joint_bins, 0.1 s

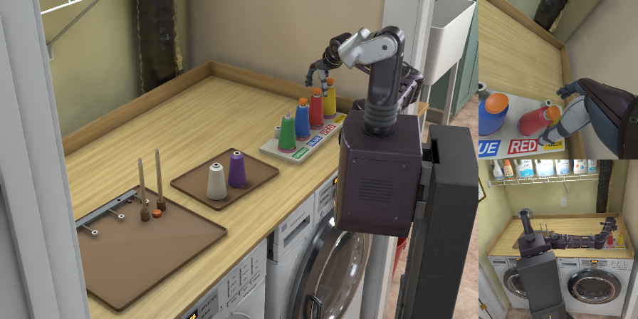R joints 105 114 -95 73 75 -60 10, 222 -719 155, 0 0 -100, 64 -77 0, 77, tips 13 -5 104, 20 85 106, 5 85 106, -8 34 54, -18 33 49. Torso joints 829. Base. Camera 107 1213 1054, 16 -84 -52, -98 -19 0

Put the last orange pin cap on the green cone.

128 128 128 128 128 128 128 255 128 128 128 128 128 128 128 128 128 128 128 128 129 128 129 128 128 128 128
